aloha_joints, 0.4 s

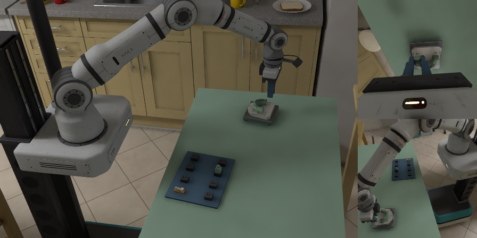R joints -31 58 64 0 58 41, 657 356 93, 0 1 -100, -18 -98 -1, 17. Torso joints 580. Base. Camera 657 -979 968, -21 77 -60, 98 21 -8
[-0.535, 1.013, 1.115, 0.008, 1.007, 0.710, 0.15, 0.580, 0.000, 0.000, 0.000]

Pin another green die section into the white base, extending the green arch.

[-0.534, 1.026, 1.112, 0.008, 0.998, 0.708, 0.00, 0.580, 0.000, 0.000, 0.000]
